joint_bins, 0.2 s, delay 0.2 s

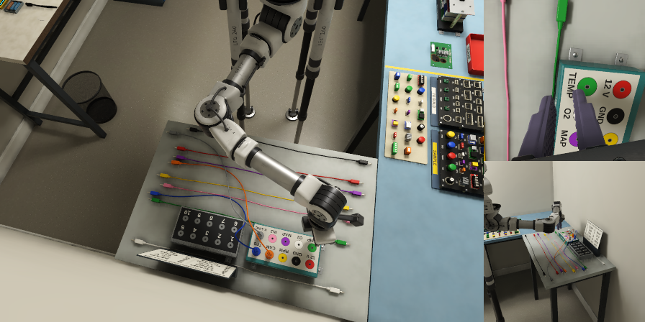R joints 34 83 -85 90 -100 89 -45, 812 122 93, 11 6 -99, 98 18 12, 19. Torso joints 664. Base. Camera 967 -36 952, -39 -7 -92, -6 100 -5

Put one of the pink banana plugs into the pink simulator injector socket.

137 109 134 138 133 109 137 44 128 128 128 128
